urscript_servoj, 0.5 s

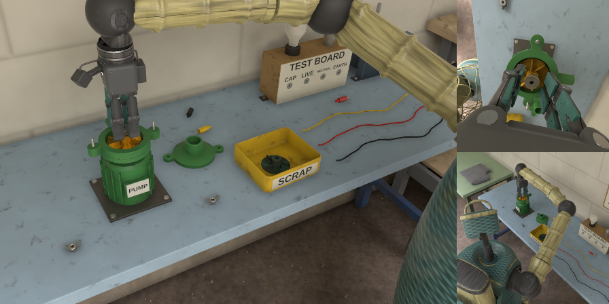R joints 109 4 90 75 -72 -96 -169, 746 218 963, 0 0 -100, 87 -49 0, 38. Torso joints 415. Camera 108 717 1519, 47 -63 -62, -78 -63 5
servoj([1.9003, 0.0729, 1.5729, 1.3083, -1.2636, -1.6782, -2.9441])
rq_move(169)
set_torso([0.415])

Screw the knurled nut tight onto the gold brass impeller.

servoj([1.9155, 0.0690, 1.5509, 1.3076, -1.2431, -1.6639, -2.6422])
rq_move(228)
